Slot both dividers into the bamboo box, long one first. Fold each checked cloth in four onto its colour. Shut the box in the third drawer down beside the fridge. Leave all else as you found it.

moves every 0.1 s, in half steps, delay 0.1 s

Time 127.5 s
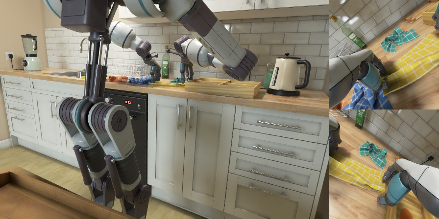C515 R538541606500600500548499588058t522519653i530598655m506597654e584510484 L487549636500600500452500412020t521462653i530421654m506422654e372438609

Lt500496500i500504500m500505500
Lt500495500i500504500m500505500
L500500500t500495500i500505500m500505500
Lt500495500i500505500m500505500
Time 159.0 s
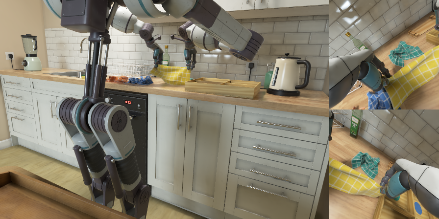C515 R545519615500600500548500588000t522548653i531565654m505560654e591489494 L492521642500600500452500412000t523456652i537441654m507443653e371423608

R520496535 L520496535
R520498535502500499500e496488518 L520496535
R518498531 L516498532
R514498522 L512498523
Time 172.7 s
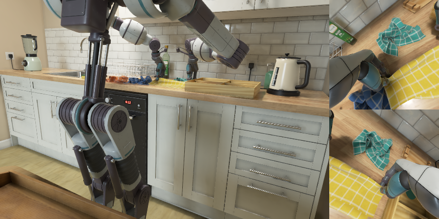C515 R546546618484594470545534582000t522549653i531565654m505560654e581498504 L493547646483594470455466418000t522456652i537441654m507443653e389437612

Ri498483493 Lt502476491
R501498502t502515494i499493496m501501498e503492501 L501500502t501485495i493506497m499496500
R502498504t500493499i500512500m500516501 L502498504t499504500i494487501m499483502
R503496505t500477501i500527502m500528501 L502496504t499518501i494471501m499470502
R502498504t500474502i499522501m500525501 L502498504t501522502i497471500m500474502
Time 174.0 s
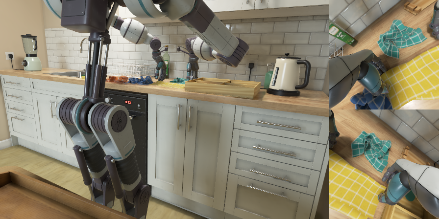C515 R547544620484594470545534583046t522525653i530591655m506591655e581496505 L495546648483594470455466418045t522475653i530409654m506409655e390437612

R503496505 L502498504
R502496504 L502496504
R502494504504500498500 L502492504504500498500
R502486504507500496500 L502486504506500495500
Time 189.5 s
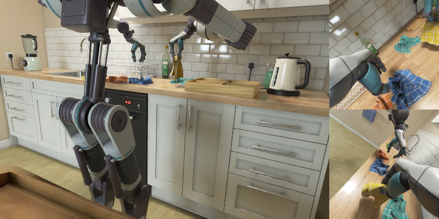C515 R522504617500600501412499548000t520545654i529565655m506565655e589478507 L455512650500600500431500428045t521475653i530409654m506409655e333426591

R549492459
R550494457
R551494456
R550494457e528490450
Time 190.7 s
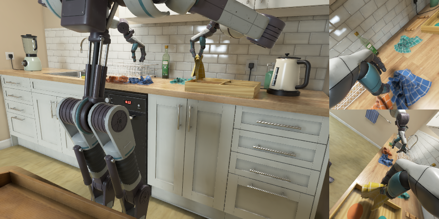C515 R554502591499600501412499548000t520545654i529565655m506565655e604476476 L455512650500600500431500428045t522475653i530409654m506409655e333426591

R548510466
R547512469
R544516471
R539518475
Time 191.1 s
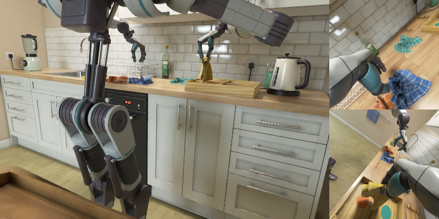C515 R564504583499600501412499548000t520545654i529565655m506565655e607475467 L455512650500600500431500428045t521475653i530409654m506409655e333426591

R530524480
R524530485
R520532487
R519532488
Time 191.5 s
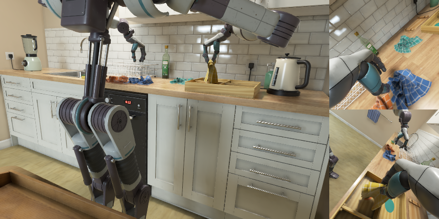C515 R572509579499600501412499548000t520545654i529565655m506565655e608476461 L455512650500600500431500428045t522475653i530409654m506409655e333426591

R520532487501500502500
R525528487502500504500
R528524485503500505500
R528522484504500507500
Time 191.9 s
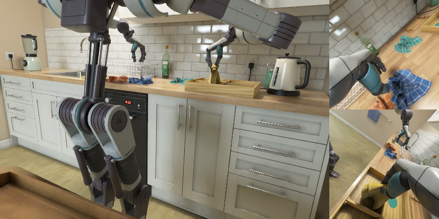C515 R576516577498600501412498548000t520545654i529565655m506565655e608478457 L455512650500600500431500428045t522475653i530409654m506409655e333426591

R531520482505500509500e502500472
R533518481505500511500
R535514480505500511500
R535518480505500511500
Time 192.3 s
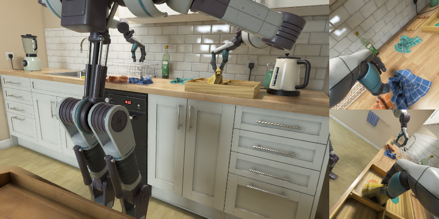C515 R584520572490599506413489547000t520545654i529565655m506565655e608479449 L455512650500600500431501428045t521475653i530409654m506409655e333426591

R534516483505500511500
R536516482505502511500
R535514480505500509500
R535514480504500507500
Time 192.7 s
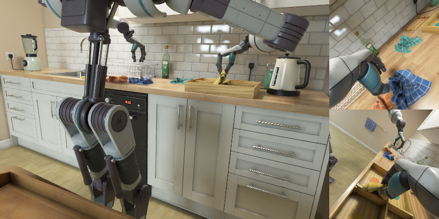C515 R590523569483598509414481547000t520545654i529565655m506565655e607481446 L455512650500600500431500428045t522475653i530409654m506409655e333426591

R533512481503500505500
R533514481503500505500
R534512483
R534510483501500502500e502494490
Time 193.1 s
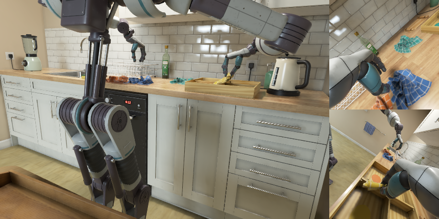C515 R597526565478597512415475546000t520545654i529565655m506565656e607482442 L455512650500600500431500428045t521475653i530409654m506409655e333426591

R535510480e503492489
R535510480e502494490
R535510480
R534508483
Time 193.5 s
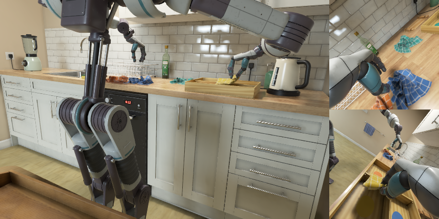C515 R605529560477597513415474546000t520545654i529565655m506565656e607481440 L455512650500600500431500428045t522475653i530409654m506409655e333426591

R531510482
R529508483
R523506488
R514504493
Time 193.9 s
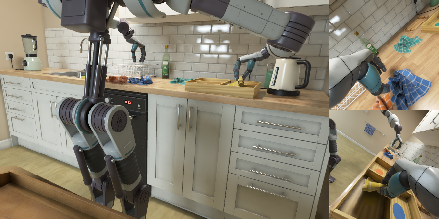C515 R612530557477597513415474546000t520545654i529565655m506565656e607481439 L455512650500600500431500428045t522475653i530409654m506409655e333426591

hold
R502500499
hold
hold
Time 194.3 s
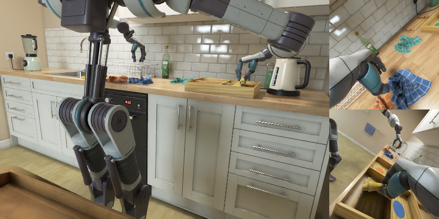C515 R614531556478597512415474546000t520545654i529565655m506565656e607481439 L455512650500600500431500428045t521475653i530409654m506409655e333426591

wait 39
R502502499
R504506495
R508510494
R511514490
R511518490
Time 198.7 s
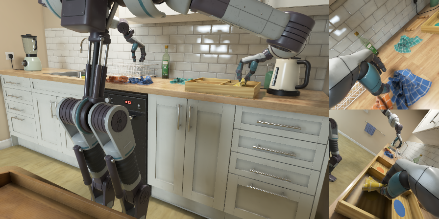C515 R614532555477597512415474546000t520545654i529565655m506565656e607481439 L455512650500600500431500428045t522475653i530409654m506409655e333426591

R512518489
R512518489
R514518488
R513520491
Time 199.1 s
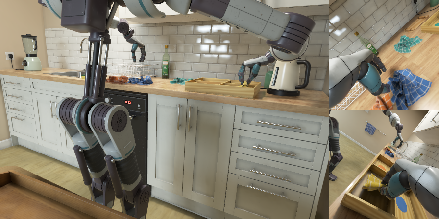C515 R617536553477597512415474546000t520545654i529565655m506565656e607482438 L455512650500600500431500428045t522475653i530409654m506409655e333426591

R512520492
R512520492
R511518495
R507514496
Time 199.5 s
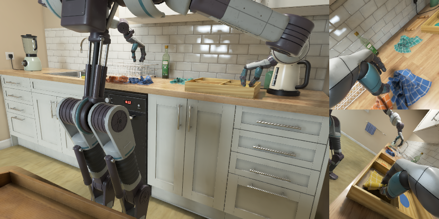C515 R620540551477597512415474546000t520545654i529565655m506565656e607483439 L455512650500600500431500428045t522475653i530409654m506409655e333426591

R505510497
hold
hold
hold
hold
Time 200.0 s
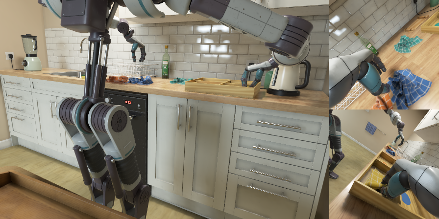C515 R621543551478597512415474546000t520545654i529565655m506565656e606484439 L455512650500600500431500428045t521475653i530409654m506409655e333426591

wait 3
R500498500t504529489i500484493m501490495
Rt502513495i500498497m500501497
R500496500t501494499i500516502m500515499
Rt501485499i500517500m500514499e504492498
R498496501t501481501i500519500m500516500
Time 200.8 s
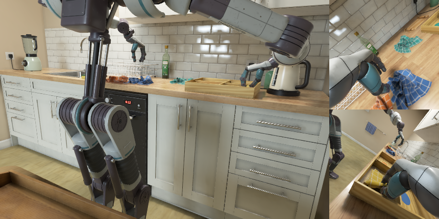C515 R621542551477597512415474546013t522544652i530577655m506577654e607483439 L455512650500600500431500428045t522475653i530409654m506409655e333426591

Rt500482501i500509499
R504498498t500485501
Rt500488500
R504498498
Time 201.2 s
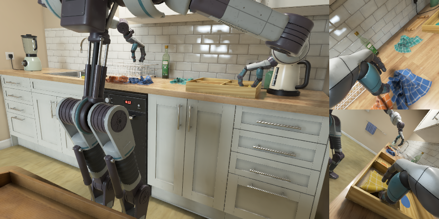C515 R620541551478597512415475546035t521531653i530586654m506586654e607483439 L455512650500600500431500428045t521475653i530409654m506409655e333426591

hold
R504494498t500494501
R503490496
R503480496t500497501
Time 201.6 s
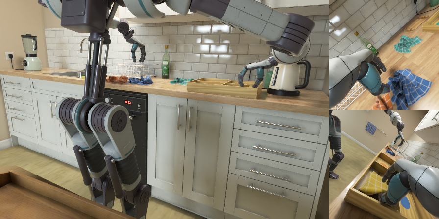C515 R621540551478597512415475546040t521526653i530586654m506586654e607482439 L455512650500600500431500428045t522475653i530409654m506409655e333426591

R502474499t500499501
R500468500t500504500
R498468501t500506500
R494466505499504498500t500506499
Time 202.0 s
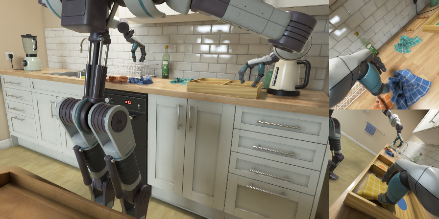C515 R621533551478597512415474546039t521527654i530586654m506586654e608480437 L455512650500600500431500428045t522475653i530409654m506409655e333426591

R486466512495510496500t500504500
R474466520494514492500t500502500
R466468526492518488500
R459468530491522487500e506472486
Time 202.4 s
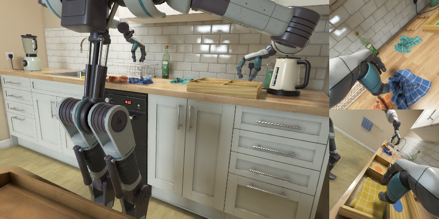C515 R617527554483598510418480554035t521530653i530586654m506586654e608478435 L455512650500600500431500428045t522475653i530409654m506409655e333426591

R456468533489526488500
R455468534489526488500
R455474534491526487500
R455476534495526489500
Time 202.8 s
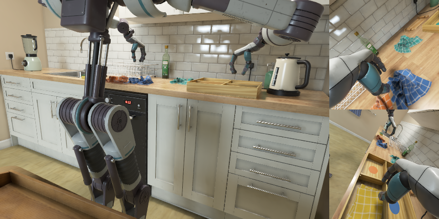C515 R608521560495600503428494569035t521530653i530586654m506586654e610473434 L455512650500600500431500428045t522475653i530409654m506409655e334426591

R453482535495528494500
R454488537495530496500
R452492538499530498500
R450496539502530499500
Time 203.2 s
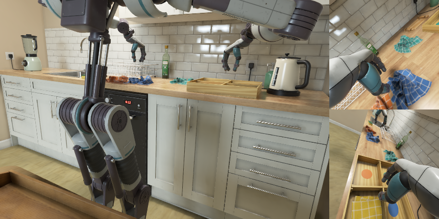C515 R598517568500600499445501584035t521530653i530586654m506586654e610471437 L455512650500600500431500428045t522475653i530409654m506409655e334426591

R448498540502530499500e501500515
R448496540502530499500
R450496539502532499500
R451498541502532499500
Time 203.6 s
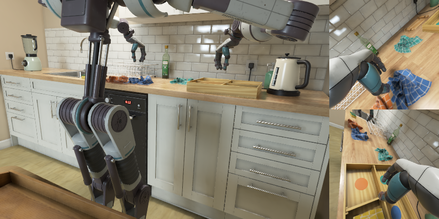C515 R587516577500600499466501594035t521530653i530586654m506586654e610472441 L455512650500600500431500428045t522475653i530409654m506409655e333426591

R450498539502530499500
R450500539502530499500
R448498540502532499500
R448498540500532500500
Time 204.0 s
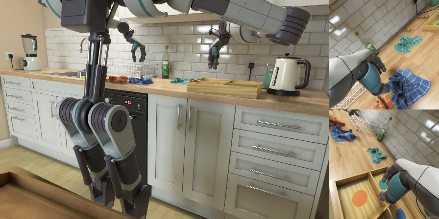C515 R576516585500600500489500599035t521530653i530586654m506586654e609475448 L455512650500600500431500428045t522475653i530409654m506409655e333426591

R450496539500530500500
R451498541502530499500
R451498541501532497500e484516565
R450498539499530498500
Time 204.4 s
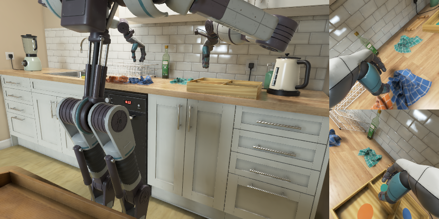C515 R566515594499600500513500599035t521530653i530586654m506586654e606480460 L455512650500600500431500428045t522475653i530409654m506409655e333426591

R455496534499528498500
R465502524499520498500
R478500518501512497500
R491498509502506499500
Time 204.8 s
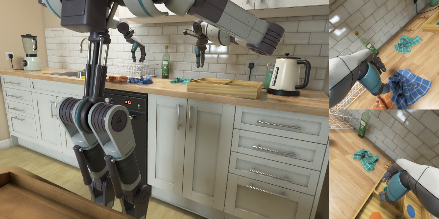C515 R557515601500600500531500595035t521530653i530586654m506586654e602484475 L455512651500600500431500428045t522475653i530409654m506409655e334426591

hold
hold
hold
L508502503500498500500
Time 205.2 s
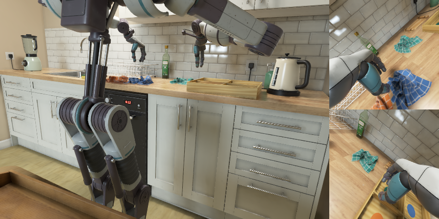C515 R557515601500600500532500595035t521530653i530586654m506586654e601484475 L455512650500600500431500428045t522475653i530409654m506409655e334426591

L518506504500494500500
L535512507500488500500
L549516509500484500500
L558516508500480500500
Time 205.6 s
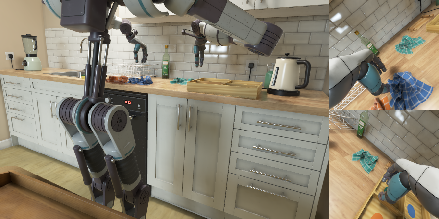C515 R556514601500600500532500595035t521530653i530586654m506586654e601484475 L460514651500600500436500423045t521475653i530409654m506409655e338426594

L559518510500480500500
L560518512502480499500e571496533
L560518512503478501500
L559518510503478501500
